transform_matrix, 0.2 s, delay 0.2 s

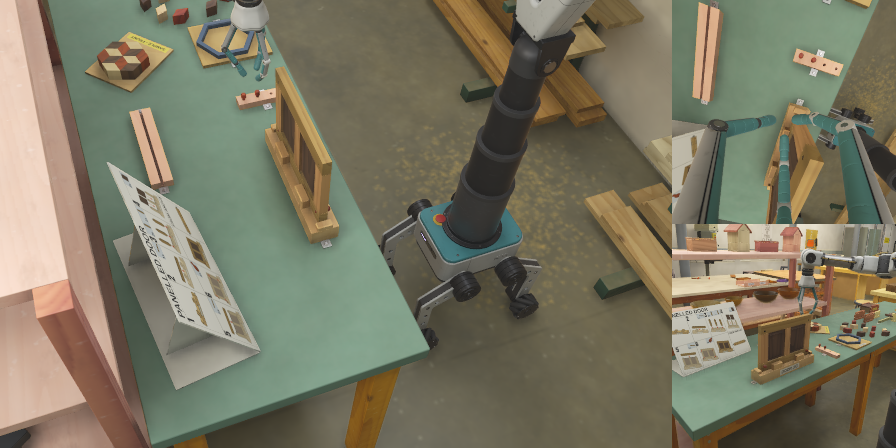R 653 -212 244, 0 0 -100, -97 23 0, 29, tips 0 -21 200, 18 10 200, -18 11 200. Base. Camera 1004 1026 1374, -26 -53 -80, -93 37 6
matrix: -0.232 -0.973 -0.004 0.653 -0.973 0.232 0.004 -0.212 -0.002 0.005 -1.000 0.244; gripper: 0.029; thumb: 0.000 -0.021 0.200; index: 0.018 0.010 0.200; middle: -0.018 0.011 0.200
base: 0.000 0.000 0.000

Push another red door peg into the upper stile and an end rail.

matrix: -0.413 -0.911 0.003 0.633 -0.911 0.413 0.006 -0.292 -0.007 0.000 -1.000 0.171; gripper: 0.028; middle: -0.017 0.011 0.200
